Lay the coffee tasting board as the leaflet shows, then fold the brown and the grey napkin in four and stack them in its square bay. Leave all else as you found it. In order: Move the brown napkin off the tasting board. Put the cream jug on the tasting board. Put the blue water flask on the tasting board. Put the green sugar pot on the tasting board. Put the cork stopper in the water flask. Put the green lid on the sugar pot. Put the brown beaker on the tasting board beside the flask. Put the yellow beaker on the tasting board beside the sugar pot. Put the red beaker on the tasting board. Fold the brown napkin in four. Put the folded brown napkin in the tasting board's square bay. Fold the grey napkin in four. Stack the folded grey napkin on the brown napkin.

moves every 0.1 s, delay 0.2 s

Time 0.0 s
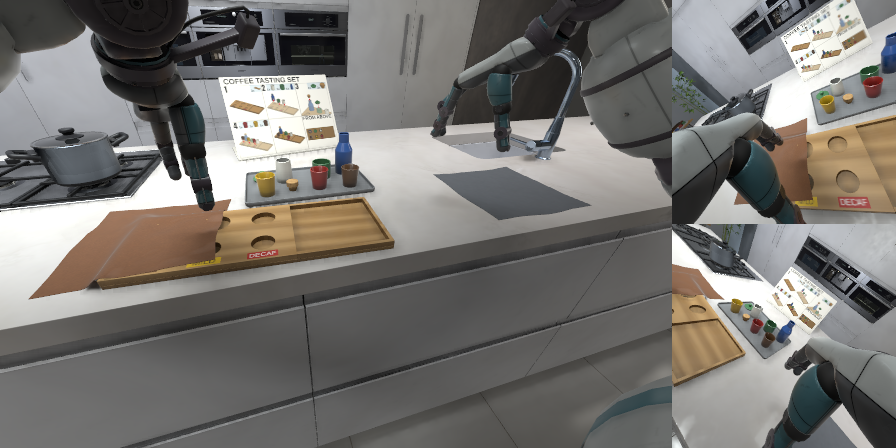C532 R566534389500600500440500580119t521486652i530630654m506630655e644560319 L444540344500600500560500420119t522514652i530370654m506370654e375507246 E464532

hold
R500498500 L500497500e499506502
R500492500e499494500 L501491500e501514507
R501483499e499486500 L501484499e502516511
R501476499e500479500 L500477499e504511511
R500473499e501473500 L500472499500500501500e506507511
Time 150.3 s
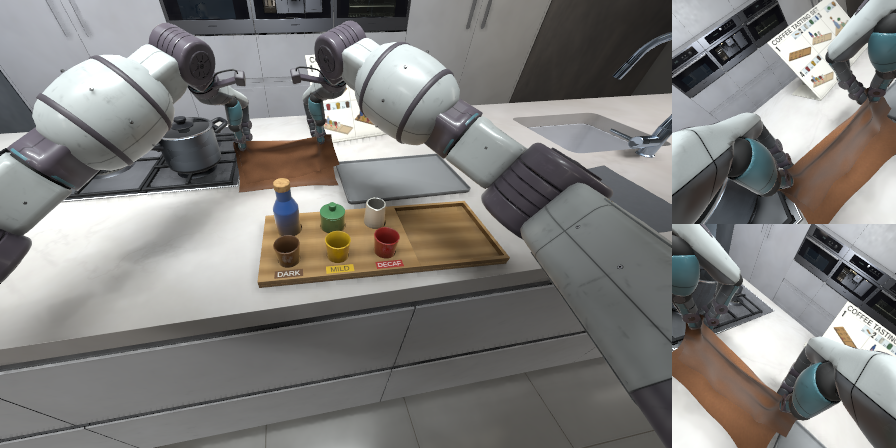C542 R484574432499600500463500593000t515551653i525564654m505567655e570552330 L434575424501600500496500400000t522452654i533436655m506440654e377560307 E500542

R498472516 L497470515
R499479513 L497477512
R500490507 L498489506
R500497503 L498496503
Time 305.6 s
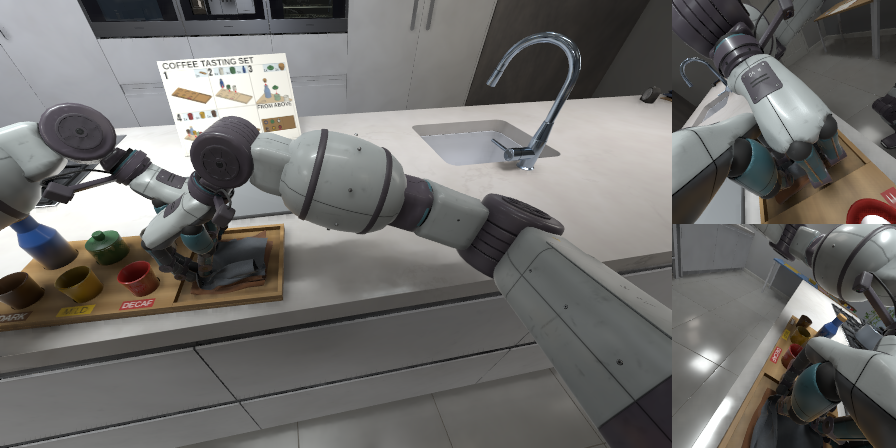C542 R433598326500600499401500487000t519547653i529569654m505566655e567575326 L431597345499600500401499487000t523451653i531433655m506437654e337552257 E500542

R515467501501500500500 L516467501500501499500e505492513
R518463502 L519464502e506492515
R520464502 L520465502
R523465503 L523467502500500500500
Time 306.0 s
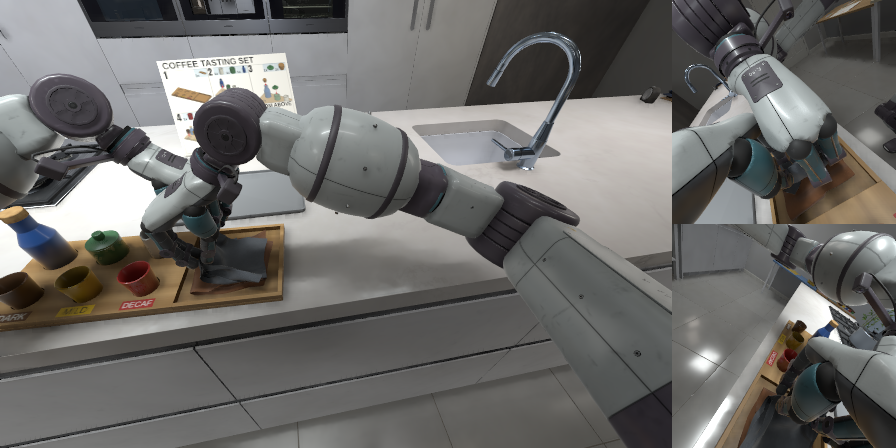C542 R439585327500600501401500487000t519547653i529569654m505566655e571568327 L437584346500600500401500487000t523451653i531433655m506437654e338548262 E500542

R526469502 L526469502
R529471502e521482499 L529471502
R532473503 L532474502
R533478503 L534478503e516491526
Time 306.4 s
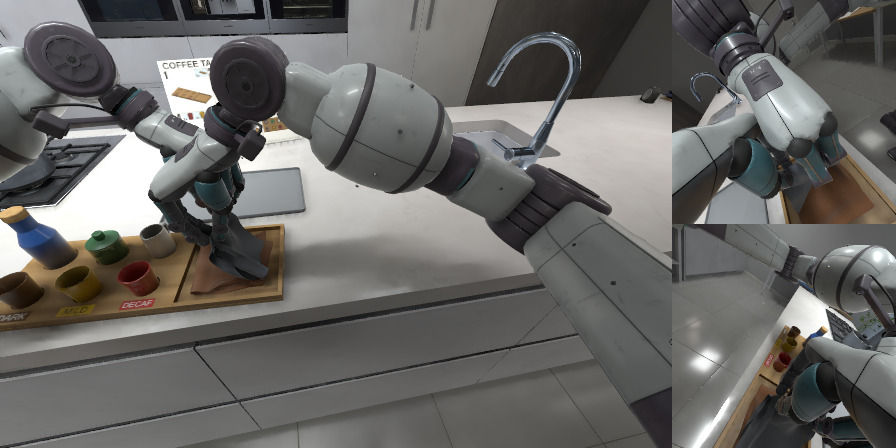C542 R448573327500600501401500487000t519547653i529569654m505566655e576563327 L446573347500600500401500487000t523451653i531433655m506437654e342547269 E500542

R535482503 L535482503
R536487503 L536486503
R537491503 L536491503
R533495503 L533495503
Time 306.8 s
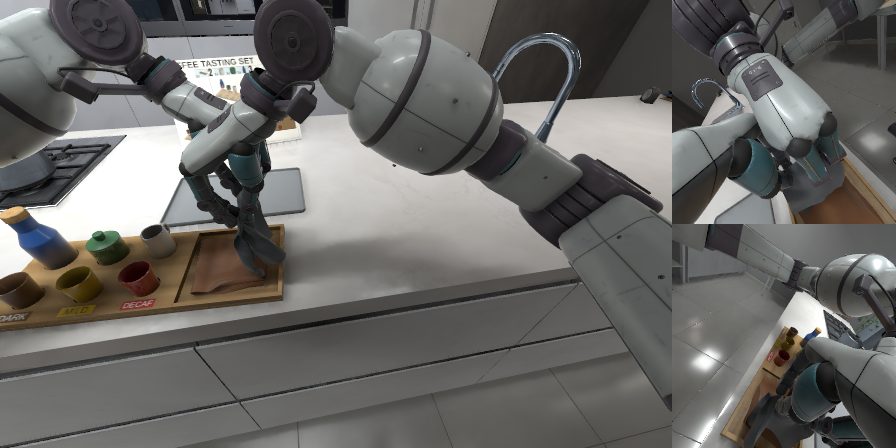C542 R464564329500600501401500487000t519547653i529569654m505566655e590558324 L461564348500600500401500487000t523451653i531433655m506437654e350543283 E500542

R528497502 L528498502e516496519
R519499501 L519500501
L508499500
R501500500 L502500500
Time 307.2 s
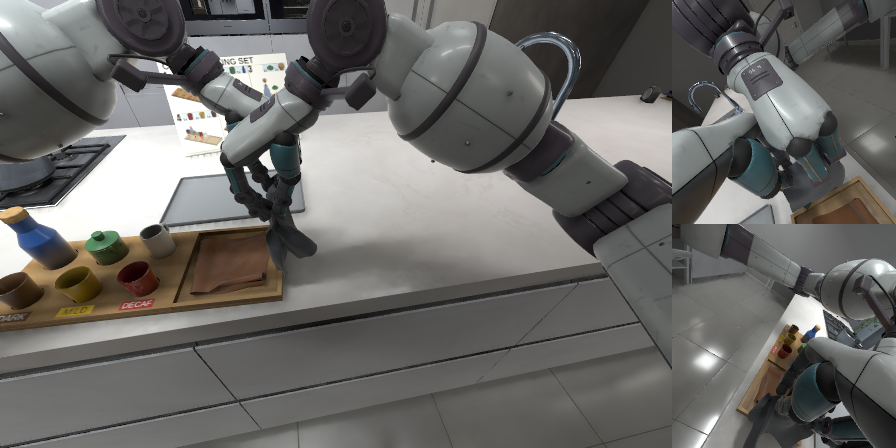C542 R475562330500600501401500487000t519547653i529569654m505566655e598559321 L472562349500600500401500487000t523451653i531433655m506437654e355542289 E500542

L499500500
hold
R500501500 L499501500
R494507499 L494508499
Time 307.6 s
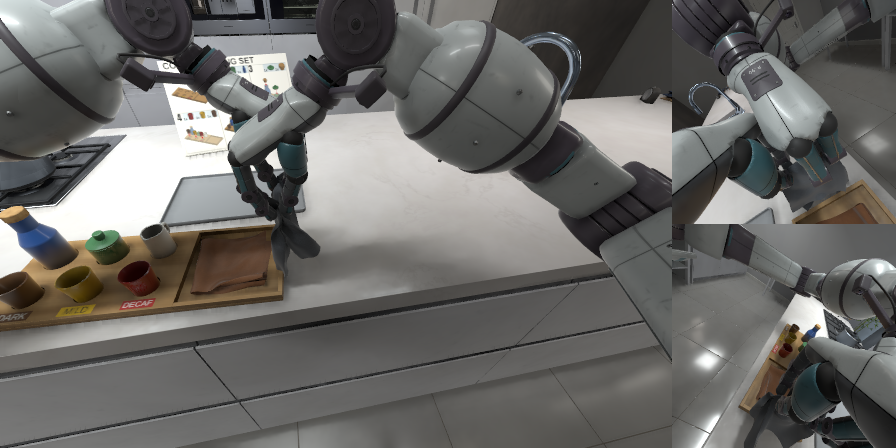C542 R476562330500600501401500487000t519547653i529569654m505566655e600559320 L474562349500600500401500487000t523451653i531433655m506437654e357542291 E500542

R487516499499501500500 L487516498
R480522498 L480522498
R476524498e486509504 L476523499
R474523498 L474523498
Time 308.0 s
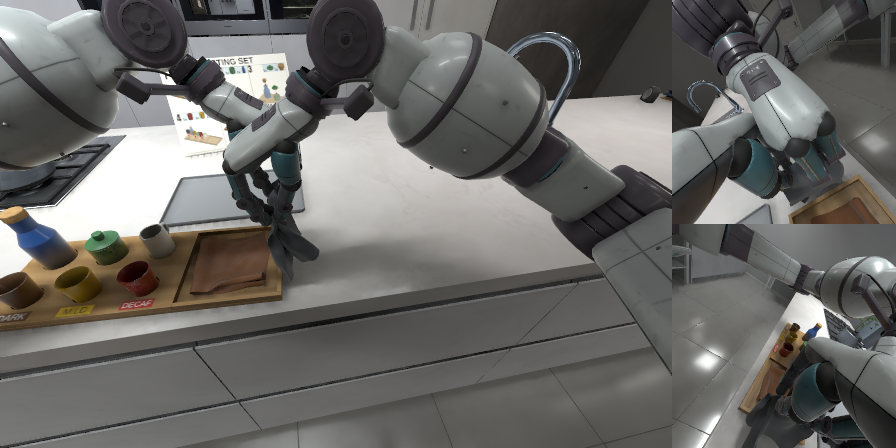C542 R472566329500600500401500487000t519547653i529569654m505566655e598561321 L470566349500600500401500487000t523451653i531433655m506437654e355544289 E500542

R473522499 L473522498
R472522498 L472522498e484505477
R472523498 L471522499e485503477
R472523498 L471522499
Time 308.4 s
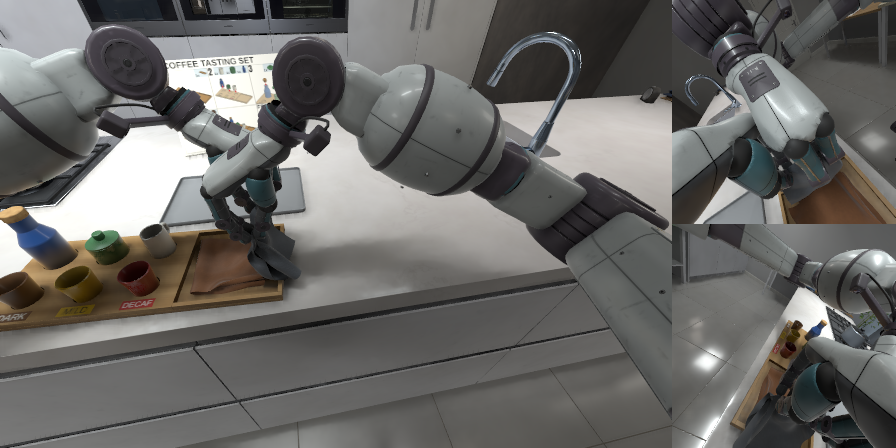C542 R462576329500600499401500487000t519547653i529569654m505566655e591564323 L460576348501600500401501487000t523451653i531433655m506437654e349548280 E500542

R471522498 L471522499
R471523498 L471523498
R471522499 L471522499
R472522498 L472522499
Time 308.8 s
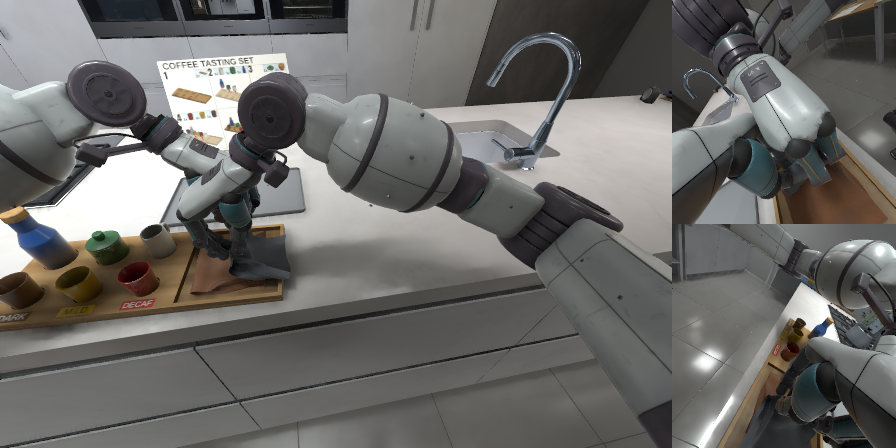C542 R450585328500600499401500487000t519547653i529569654m505566655e582569324 L448585347501600500401501487000t523451653i531433655m506437654e343550271 E500542

R472521499 L472522498
R474521498 L474520498
R478518498e482505502 L478517499
R487511499e490502501 L487510500e496497491
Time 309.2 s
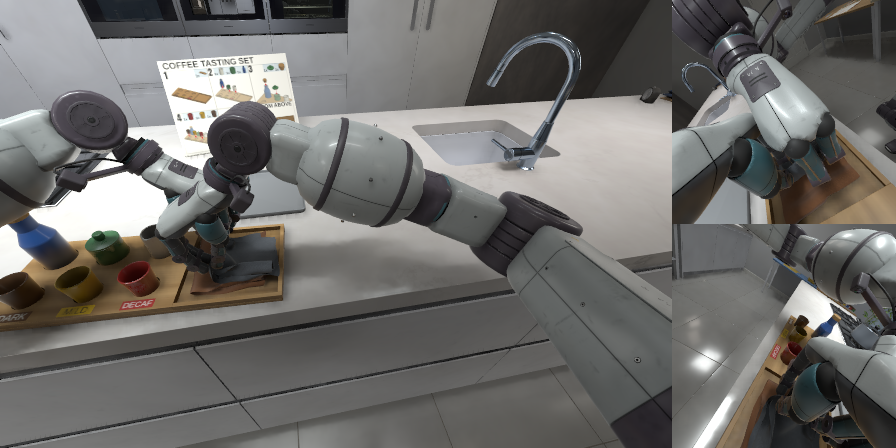C542 R439594327500600499401500487000t519547653i529569654m505566655e572574325 L436594346501600500401501487000t523451653i531433655m506437654e339552262 E500542

L495504500
hold
hold
R500500500
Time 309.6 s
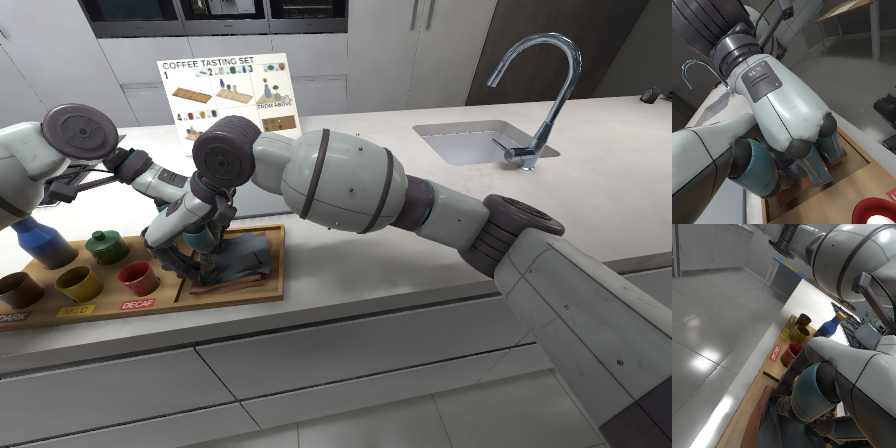C542 R434598327500600499401500487000t519547653i529569654m505566655e567575325 L431598346501600500401501487000t523451653i531433655m506437654e337552258 E500542

hold
L499500500
R499499500
hold
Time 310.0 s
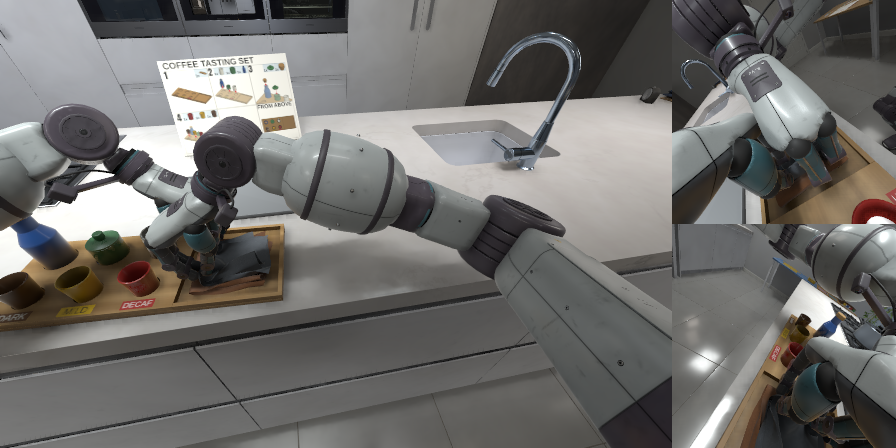C542 R434598327500600499401500487000t519547653i529569654m505566655e568575325 L431598346500600500401500487000t523451653i531433655m506437654e337552258 E500542

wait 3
Rt504519494i500491497m501494497 Lt500484494i498512495m500503498
Rt503508497i500499499m500502498 Lt499495497i499503497m500496499
Rt502494499i500508500m500510499 Lt499508500i499492500m500487501
Rt502488500i500511501m500513500 Lt499514501i500488500m500483501
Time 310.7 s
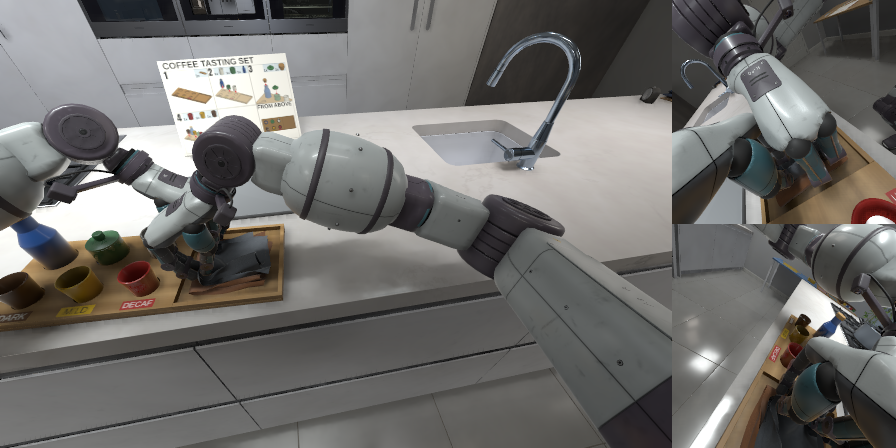C542 R434598327500600499401500487000t519547653i529569654m506566655e567575325 L431598346500600500401500487000t523451653i530432655m506437654e337552258 E500542

Rt501485501i500511501m500513501 Lt499515501i500487500m500486501
Rt500491501i500506501m500506501 Lt500509500i500493500m500493500
Rt500497500i500501500m500502500 Lt500503500i500498500m500498500
hold
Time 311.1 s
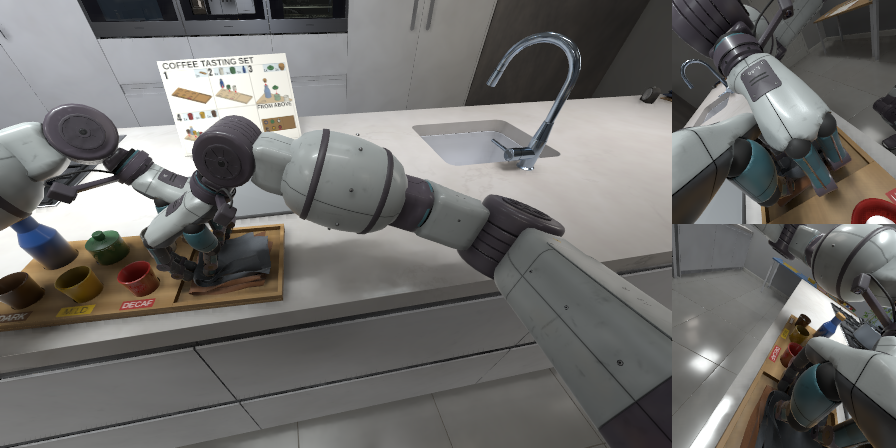C542 R434598327500600499401500487020t521538653i529579655m506579654e567575325 L431598346500600500401500487020t521462653i530422655m506421654e337552258 E500542

R500497500t500501500 L500497500t500499500
R500490500 L500490500t500499500
R502483501 L501483500
R505480501 L505480501
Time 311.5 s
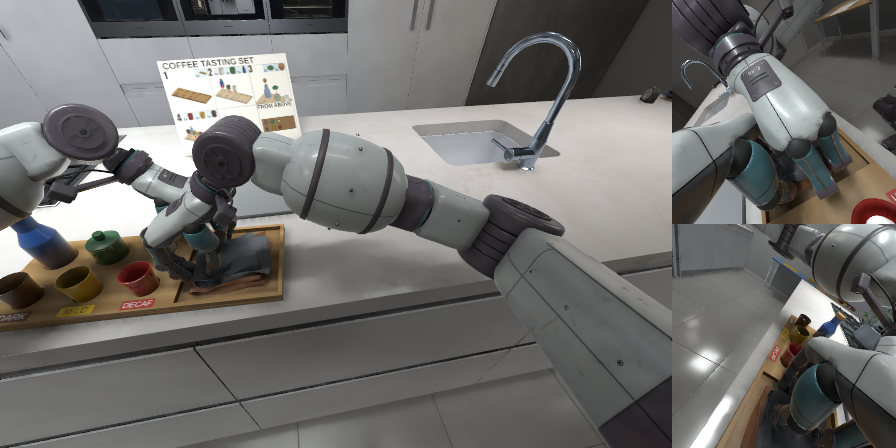C542 R434597327500600499401500488025t521535653i529580655m506580654e567575325 L431598346500600500401500487025t521465653i530420654m506419654e337551258 E500542

R510484501 L511484501
R517493502 L518494502
R517505503 L516506502
R506517501 L506517502
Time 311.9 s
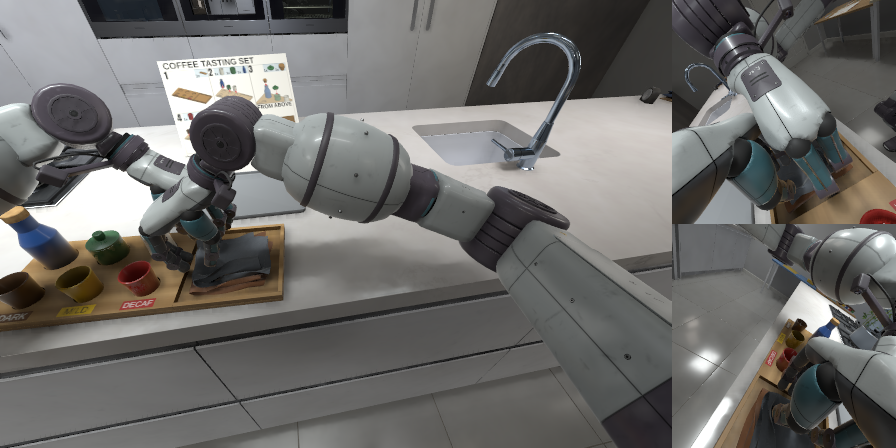C542 R437590328500600500401500488024t521536653i529580655m506581654e570572326 L434590347500600500401500487024t521464653i530420654m506419654e338551261 E500542

R496523500 L495523500
R493524498 L493526499
R497519499 L496521499
hold
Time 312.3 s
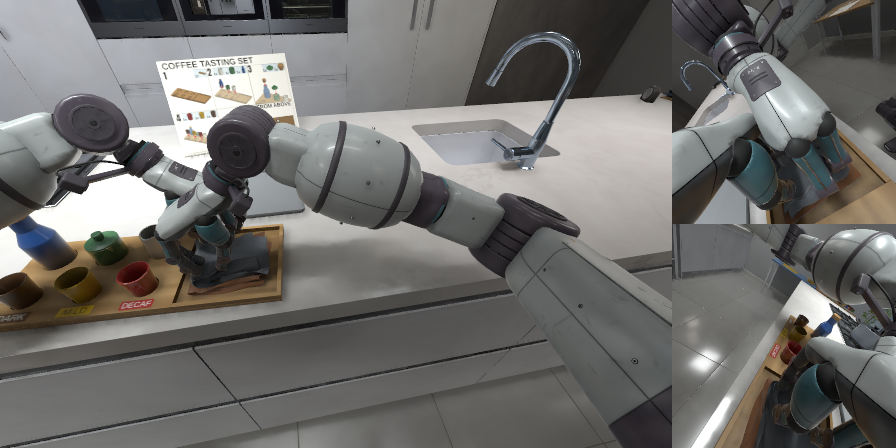C542 R439595328500600499401500488024t521536653i529580655m506581654e571575325 L436596347500600500401500487024t521464653i530420654m506419654e338553262 E500542

R502503501
R501501500 L501500500
hold
R499499500t500496500i501503500m500502500 L499499500t500503500i500497500m500497500
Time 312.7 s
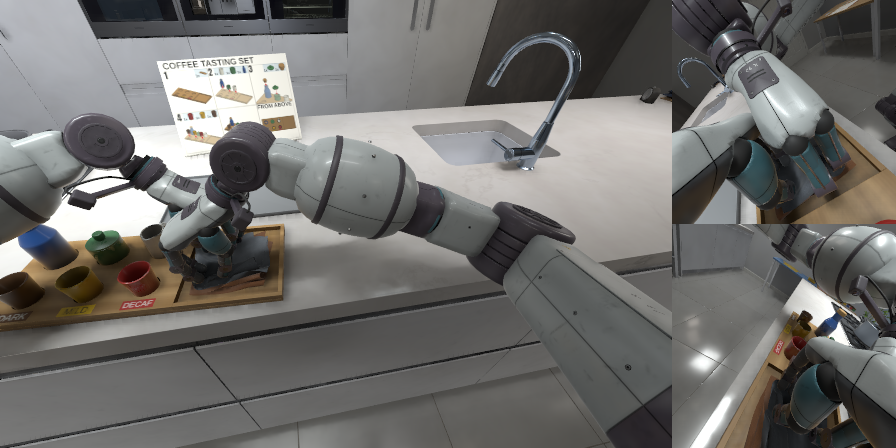C542 R438600328500600499401500488024t521536653i529580655m506581654e571578324 L436601347500600500401500487024t521464653i530420654m506419654e338554261 E500542

R499494500t500495500i501505500m500503500 L500493501e499494500
R500486500 L500486501t500504500m500498500
R500476500t500498500e498483506 L500476500t500502500
R500468500t500501500i499500500 L500469499
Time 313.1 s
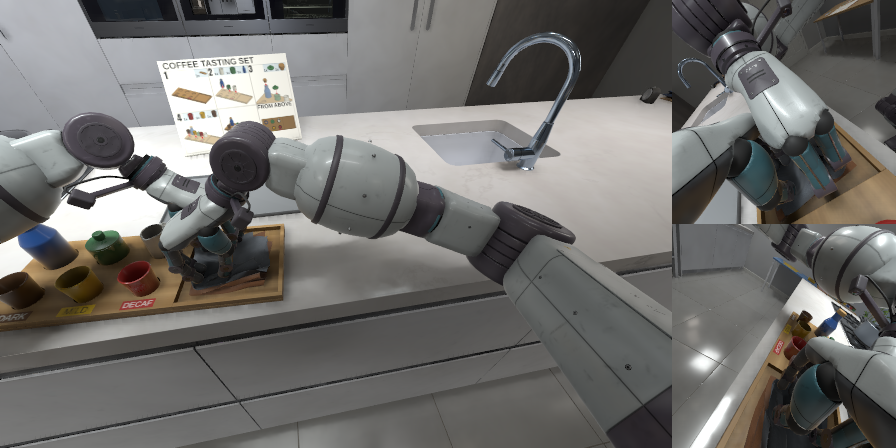C542 R438599328500600499401500488028t521534653i530582654m506582654e571577324 L436600347500600500401500487028t521466653i530418654m506417654e338554261 E500542

R500461500t500501500 L500461500
R500463500i500499500 L500463500
R500477500 L500477500
hold
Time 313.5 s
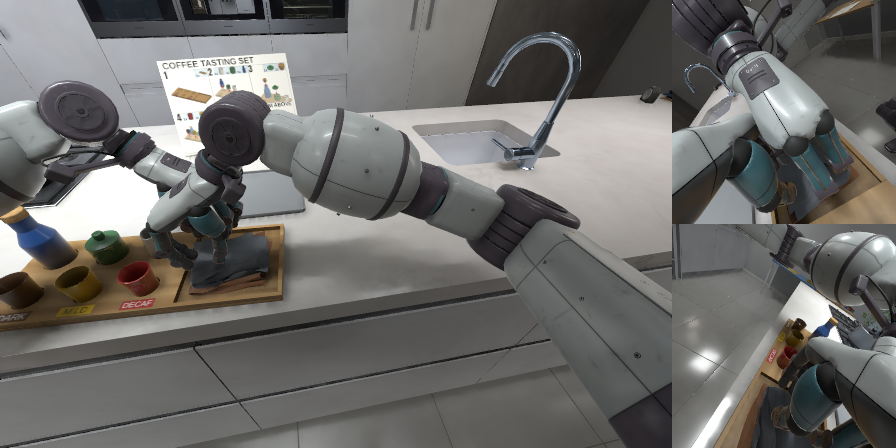C542 R438587328500600500401500487031t521532653i530584655m506583654e570570327 L436588347500600500401500487031t521468653i530417655m506417654e338550262 E500542

L500501501
hold
hold
hold
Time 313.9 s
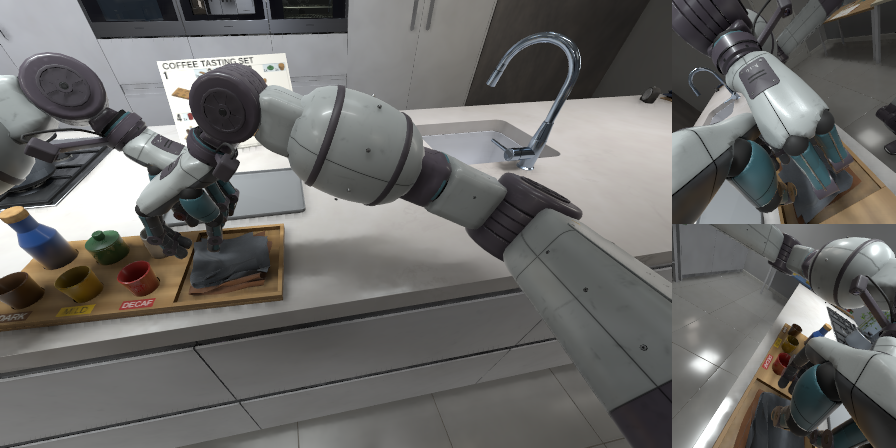C542 R438582328500600500401500488031t521532653i530584655m506583654e569567327 L436582347500600500401500487031t521468653i530417655m506417654e339549263 E500542

hold
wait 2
Re504489502
R501499500e507476504
Re510470504
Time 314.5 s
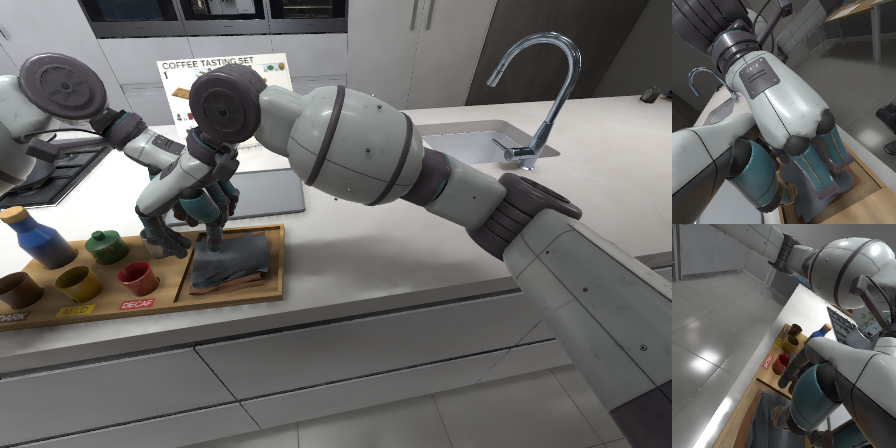C542 R438582328500600500401500487031t521532653i530584655m506583654e569567327 L436582347500600500401500487031t521468653i530417655m506417654e339549263 E500542

Re510470503
Re509473502
hold
hold
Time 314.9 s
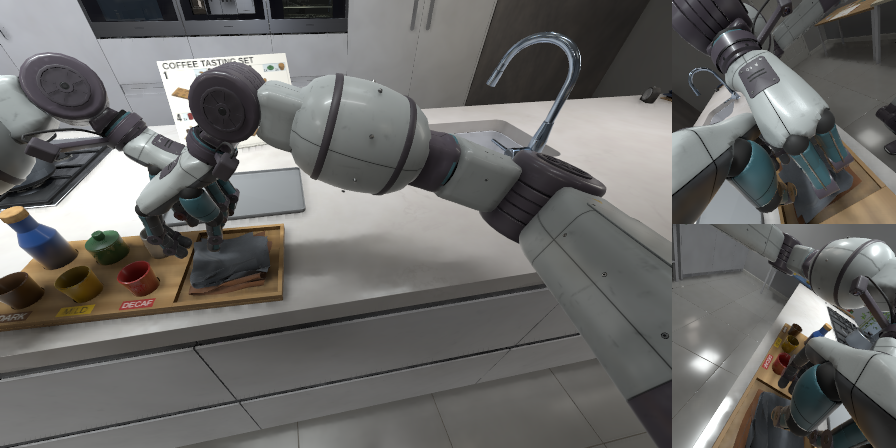C542 R439581328500600500401500487031t521532653i530584655m506583654e574554329 L436582347500600500401500487031t521468653i530417655m506417654e339549263 E500542

hold
hold
hold
R504505503501500503500t500496500i500504500m500504500 L505507501
